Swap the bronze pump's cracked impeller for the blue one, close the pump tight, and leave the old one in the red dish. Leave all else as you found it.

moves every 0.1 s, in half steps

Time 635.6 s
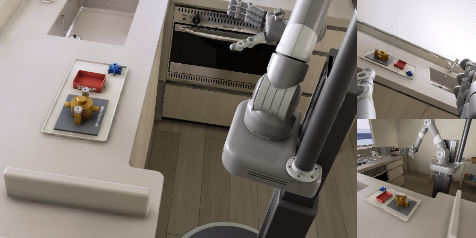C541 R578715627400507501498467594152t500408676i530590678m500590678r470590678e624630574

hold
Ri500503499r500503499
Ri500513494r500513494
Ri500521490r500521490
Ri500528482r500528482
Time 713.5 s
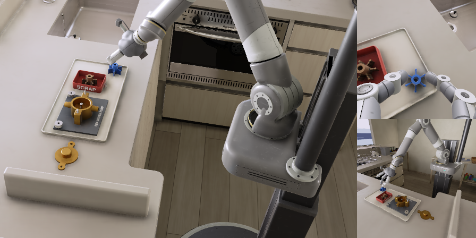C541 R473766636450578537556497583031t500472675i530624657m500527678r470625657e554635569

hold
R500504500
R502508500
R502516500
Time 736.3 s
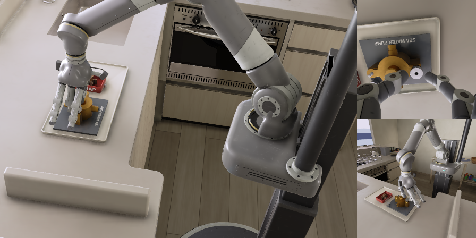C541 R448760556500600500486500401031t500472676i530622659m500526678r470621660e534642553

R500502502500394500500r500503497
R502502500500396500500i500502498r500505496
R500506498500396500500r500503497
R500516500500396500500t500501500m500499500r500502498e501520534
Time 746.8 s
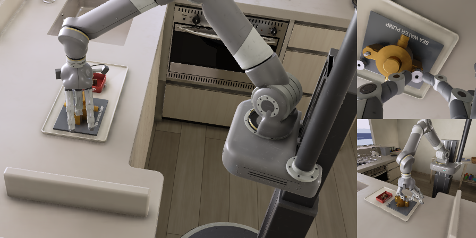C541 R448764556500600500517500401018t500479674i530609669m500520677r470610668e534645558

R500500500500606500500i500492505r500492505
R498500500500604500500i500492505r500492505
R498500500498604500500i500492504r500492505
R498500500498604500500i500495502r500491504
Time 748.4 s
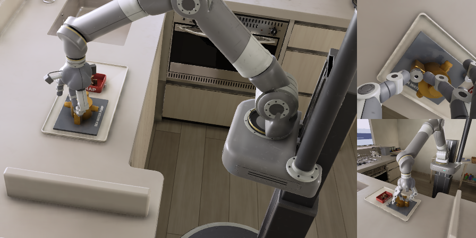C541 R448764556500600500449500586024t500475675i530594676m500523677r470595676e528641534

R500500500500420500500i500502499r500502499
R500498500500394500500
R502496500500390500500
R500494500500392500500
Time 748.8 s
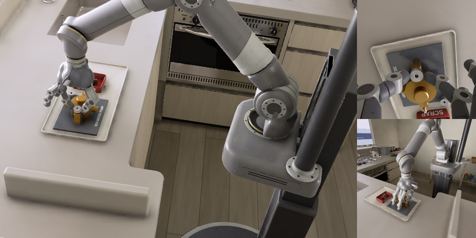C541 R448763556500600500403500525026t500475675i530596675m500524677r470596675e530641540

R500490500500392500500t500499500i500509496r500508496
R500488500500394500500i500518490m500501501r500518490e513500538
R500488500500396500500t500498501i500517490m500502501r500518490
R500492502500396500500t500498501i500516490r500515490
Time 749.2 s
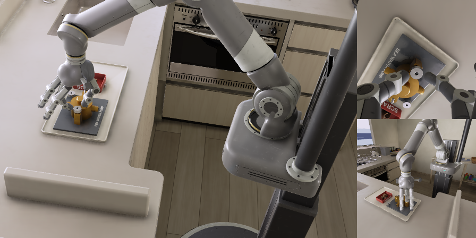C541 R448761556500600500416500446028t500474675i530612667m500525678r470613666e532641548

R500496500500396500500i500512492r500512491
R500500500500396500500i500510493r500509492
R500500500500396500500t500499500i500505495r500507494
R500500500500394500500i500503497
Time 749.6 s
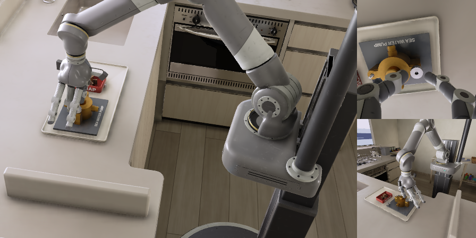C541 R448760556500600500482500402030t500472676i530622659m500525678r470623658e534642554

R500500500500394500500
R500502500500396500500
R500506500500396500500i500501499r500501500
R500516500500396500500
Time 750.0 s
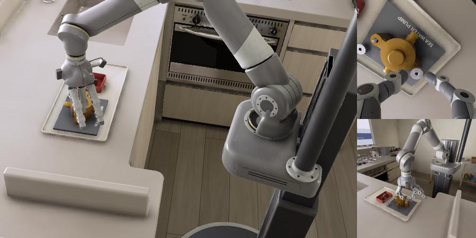C541 R448761556500600500559500420030t500472676i530624657m500525678r470625656e535644560

R500518500500414500500t500505500m500496500
R500510502500452500500
R502502500500480500500t500505500m500496500
Rt500505500m500501500
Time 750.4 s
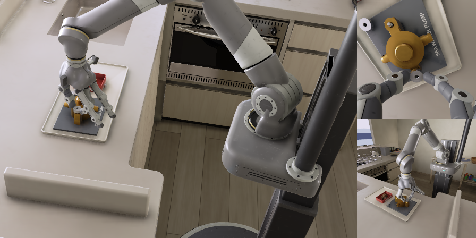C541 R448763556500600500583500444024t500476676i530625657m500523678r470625657e535647563

R500500500t500510496i500497502m500485494r500498501
Rt500522490i500494505m500467484r500495504
Rt500532483i500493506m500453472r500492507
R500498500500520500500i500492506m500454474r500492506
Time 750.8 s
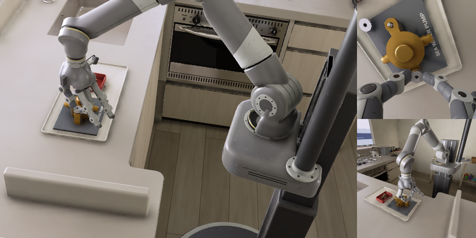C541 R448764557500600500581500442018t500479675i530619661m500521677r470616664e535647563

R500498498500562500500t500530485i500492506r500494505
R500498498500594500500i500492506r500494504
R500500498500604500500i500492505r500493505
R500500500500604500500i500492505m500454474
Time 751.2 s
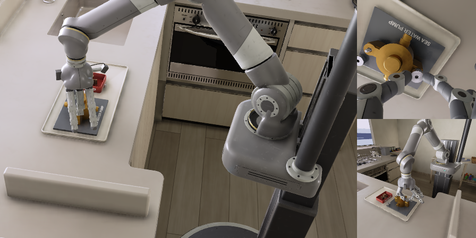C541 R448764556500600500525500403018t500479674i530609668m500521677r470609669e534645558

R500500500500604500500i500492505r500495503
R498500500500604500500i500492505r500499500
R498500500498604500500i500492504m500454473
R498500500498606500500i500491504r500498501
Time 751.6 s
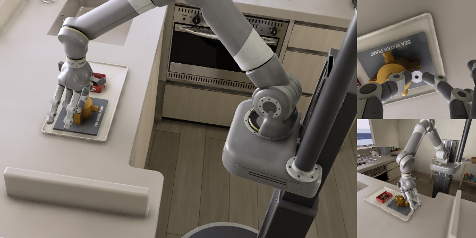C541 R448764556500600500447500415018t500479674i530600674m500520677r470606671e533643552

R498500500500604500500i500493503r500495503
R498500500500604500500
R498500500500604500500
R498500502500604500500
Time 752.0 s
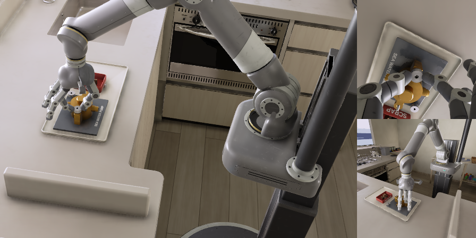C541 R448764556500600500402500480018t500479674i530595676m500520677r470602674e531642545

R500500502500604500500e495496478
R500500502500604500500
R500502502500604500500
R502508500500602500500t500515494m500478490
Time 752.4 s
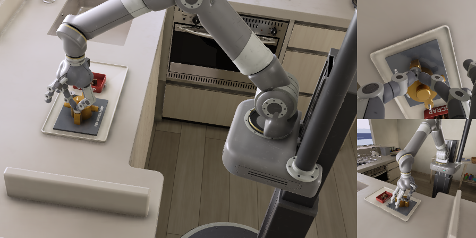C541 R447762557500600500418500557004t500486672i530595676m500513675r470601674e530641539

R504512498500598500500t500495502m500504501
R504512498500580500500t500492502m500508502
R504512498500544498500t500490502m500509502
R502512498500494498500t500490503m500510503
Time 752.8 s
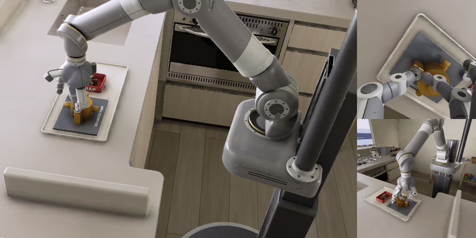C541 R448762557500600500452500588012t500484671i530595676m500520676r470601674e529641534

R502510496500436498500m500505501
R504510496500400500500t500490504
R506510498500388500500t500488504
R506508500502388498500t500487505
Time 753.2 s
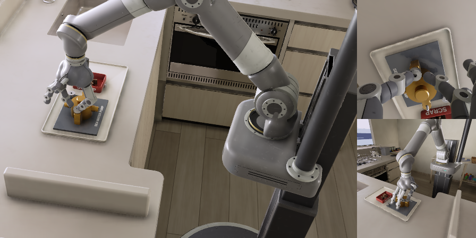C541 R448762556500600500406500534019t500480673i530595676m500523677r470601674e530641540

R506504500502390498500t500486505
R502494500500390500500t500491503
R502486502500394500500t500498500i500512494m500501500r500510494
R502488502500396500500t500501500i500520489m500502501r500514491
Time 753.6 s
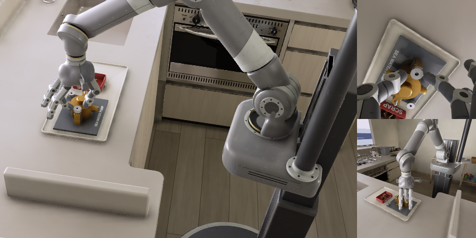C541 R448761556500600500412500453030t500470676i530600674m500523677r470605672e532641546

R498494500500394500500i500518490r500518488
R500500500500394500500i500516489m500502501r500514489
R500500500500396500500i500513491r500510492
R500500500500396500500i500510492r500506494
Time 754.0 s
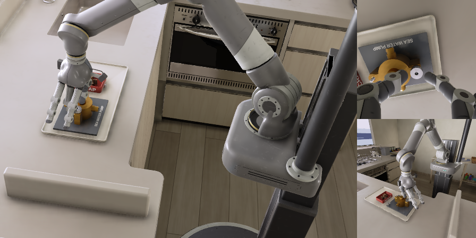C541 R448760556500600500474500403030t500472676i530620661m500525678r470622659e534642553

R500500500500396500500
R500502500500396500500i500503497m500501500r500501499
R500504500500396500500
R500510500500394500500i500501499r500503497
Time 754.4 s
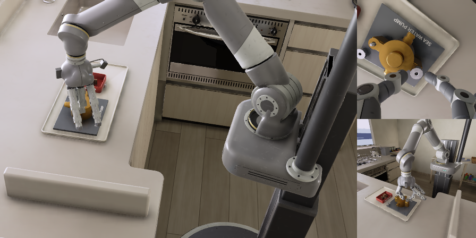C541 R448761556500600500552500415031t500472676i530624657m500526678r470622660e535644559

R500518500500402500500t500505500m500496500r500504497
R500514500500436500500
R500506500500472500500t500506500m500495500
R500500500500490500500t500505500m500495500
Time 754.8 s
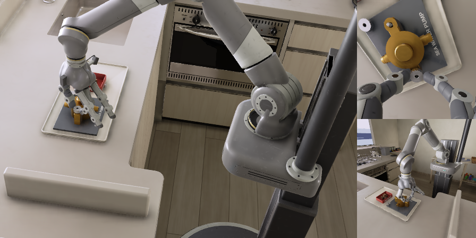C541 R448764556500600500583500444023t500476676i530625657m500522678r470624657e535647563

Rt500501500m500499500
Rt500512495i500497503m500481493r500497503
Rt500523489i500494505m500465482r500493506
R500500500500508500500t500527487i500493506m500460478
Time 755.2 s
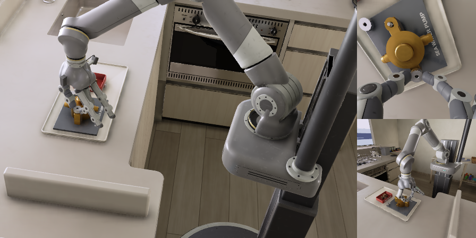C541 R448764556500600500582500443018t500479675i530621660m500520677r470621661e535647563

R500500500500544500500t500525488i500492506m500462480r500492506
R500500500500582500500t500527488i500492506m500460478r500492506e497494484
R500500500500600500500i500492506m500459478r500492506
R500500500500604500500i500492505r500492505
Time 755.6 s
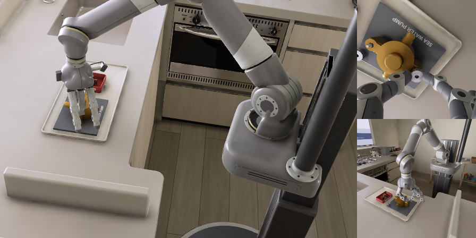C541 R448764556500600500534500406018t500479675i530612667m500520677r470612667e534645560

R500500500500604500500i500492505r500492505
R500500500500606500500i500492505r500492505
R500500500500606500500t500526488i500492505r500492505
R500500500500604500500i500492505r500492504
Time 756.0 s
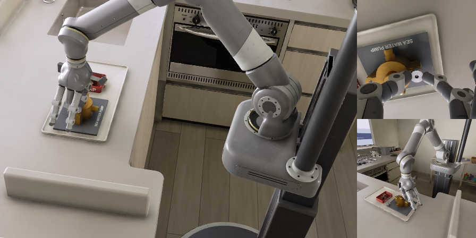C541 R448764556500600500454500411018t500479675i530603672m500520677r470602673e533643553

R500500500500604500500i500492504m500460478r500495502
R500500500500606500500
R500500500500606500500i500496502r500496501
R498500500500602500500
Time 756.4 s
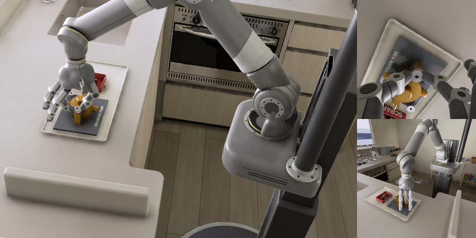C541 R448764556500600500404500472018t500479675i530596676m500520677r470597675e531642546

R498498500500588500500
R500498500500572500500
R500500502500564502500
R500500502500564502500
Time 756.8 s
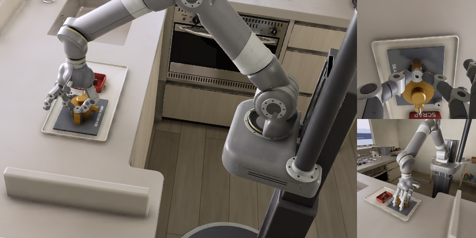C541 R448764556500600500404500528018t500479675i530596676m500520677r470595676e530641541

R500500502500564500500
R498500502500560500500t500521491i500499500m500466484
R500498500500538500500t500508497m500486495
R500498502t500499500i500501500m500501500
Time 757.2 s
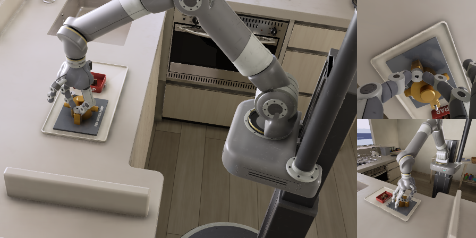C541 R448763556500600500419500559019t500478675i530594676m500521678r470595676e529641537

Rt500498500i500501500m500502500
Rt500497500m500503500
Rt500497500m500504500
Rt500497500i500501499r500502499
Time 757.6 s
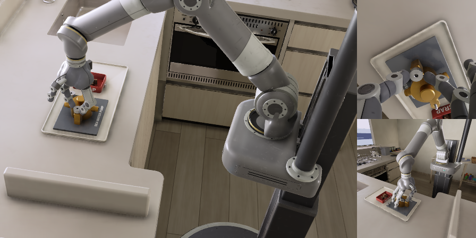C541 R448763557500600500419500559026t500475675i530596676m500524678r470595676e529641538

Rm500502500
Rt500498500i500508496r500508496
Rt500498500i500517490m500501500r500515492
Ri500517490r500522487
Ri500516489r500517490
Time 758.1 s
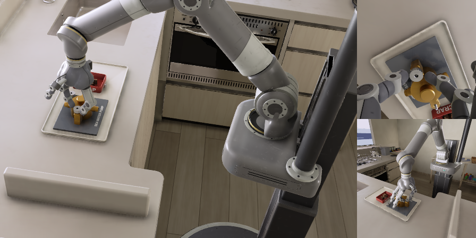C541 R448763556500600500419500559031t500472676i530609669m500526678r470608669e529641537

Rt500499500i500514490r500512492
Ri500511492r500508493
Rr500506495
R500498500
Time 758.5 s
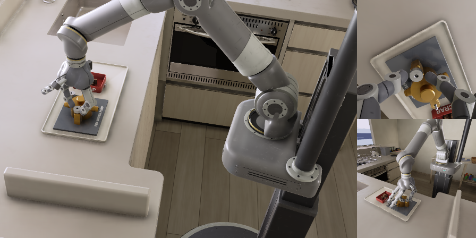C541 R448763556500600500419500559032t500471676i530623658m500526678r470622659e529641537

R500494500i500502498
R500490500t500499500m500501500
R500480500
R498470504500496500500
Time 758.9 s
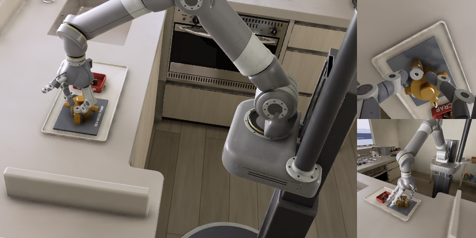C541 R448761556500600500419500559033t500471676i530623659m500527678r470625657e530640537

R491468530500482500500
R482472561500466500500
R473486583500458500500
R469500593500454500500
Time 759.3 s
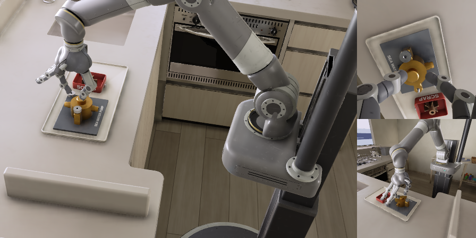C541 R444755568500600500408500540033t500470676i530623659m500527678r470625657e530642543

R469516593500452500500
R471530589500454500500
R477544575500456500500
R482554559500460502500
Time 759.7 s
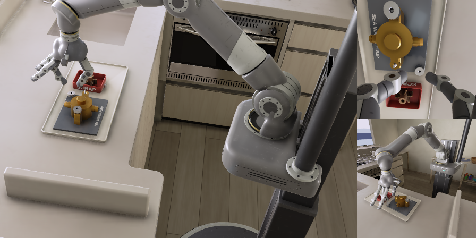C541 R438761587501600500400501505033t500470676i530623659m500527678r470625657e524655556

R489548532500470502500
R496532512502482502500
R500514502502492502500
R500504498
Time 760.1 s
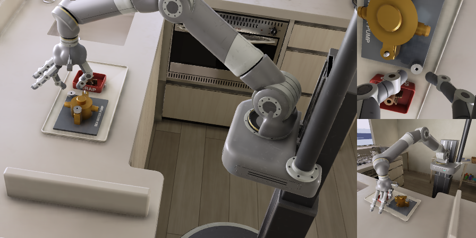C541 R437769592500600500401500489033t500470676i530623659m500527678r470624657e522661560

R500500500
hold
hold
R500502498
R500508498
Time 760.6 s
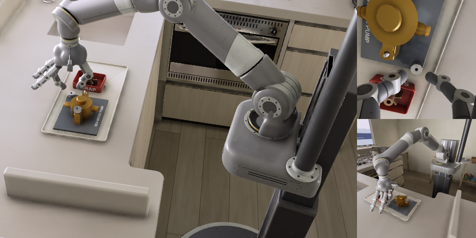C541 R437770592500600500401500489033t500470676i530623659m500527678r470624657e522661560

R500516498
R498522500
R498524500
R500524500
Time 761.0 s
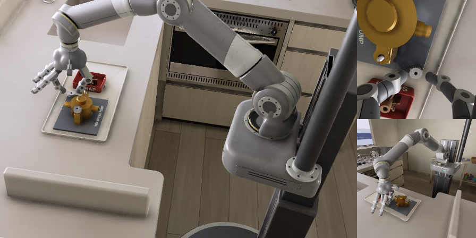C541 R437774591500600500401500489033t500470676i530623659m500527678r470624657e521663560

R502518500500498500500
R500508500500496500500t500503500i500502498m500497500
R500504500500498500500t500504500m500495500
R500502500500502500500t500504500
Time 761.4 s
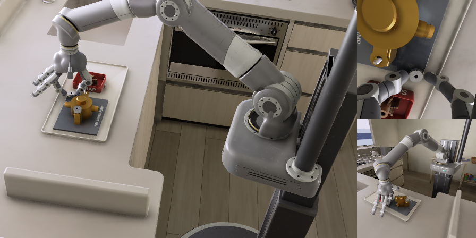C541 R437777591500600500401500487028t500473676i530622659m500524678r470624657e520664560

R500502500500504500500t500504500m500495500
R500500500t500504500m500495500
Rt500504500
Rt500504499m500493498
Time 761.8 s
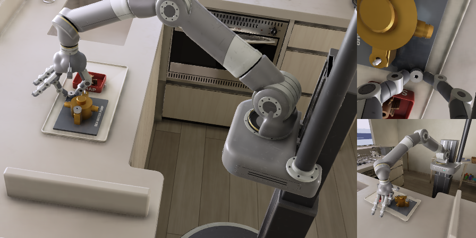C541 R437777591500600500401500489023t500476676i530622660m500521679r470624657e520665560

Rt500516494i500499500m500475489r500497503
R500496500t500527487i500496503m500459477r500493506
R500488500500498500500t500529486i500493506m500458475r500491508
R502468500500486500500t500529486i500494505m500458476r500492507
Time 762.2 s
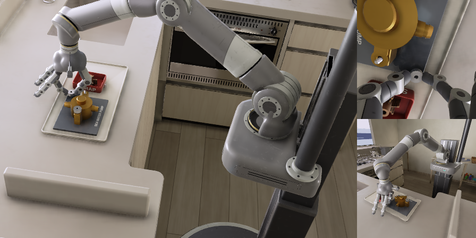C541 R437775591500600500401500487018t500478675i530614666m500519677r470618663e520664560

R506448496500470500500t500529486i500495503m500456475r500492506
R523432485500446500500t500530486i500495503m500455474r500492505
R543428472500426500500i500497502m500455473r500494504e552430504
R555442464500424500500r500493504e558430504
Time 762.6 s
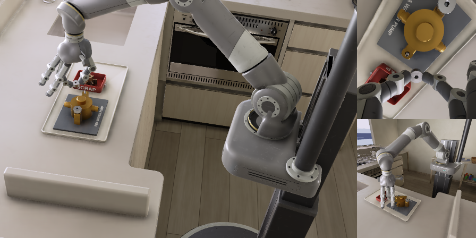C541 R443760587499600500417499445018t500478675i530605672m500519677r470609669e528653560

R559468462500432498500i500503498r500492505e552440500
R541492472500454498500
R520504487500478498500r500494503
R506506498498492498500
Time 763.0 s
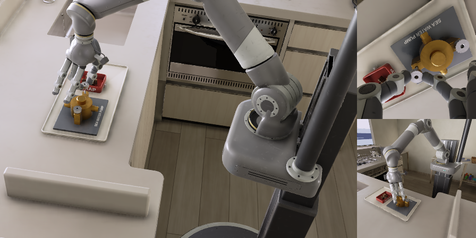C541 R451759582500600500437500423018t500478675i530604673m500519677r470601674e536644560

hold
Rt500529486m500455474r500497501
R500500498r500496502
hold
